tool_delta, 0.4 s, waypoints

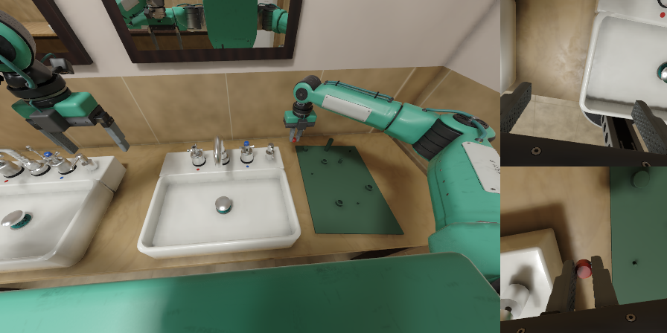R 188 470 542, 0 100 0, 100 0 8, 17. L -361 275 287, 0 100 0, 100 1 8, 110. Base. Camera 626, 0 77 63, 100 0 0

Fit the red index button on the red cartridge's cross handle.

R482358435500500500483 L500499500 B500500500
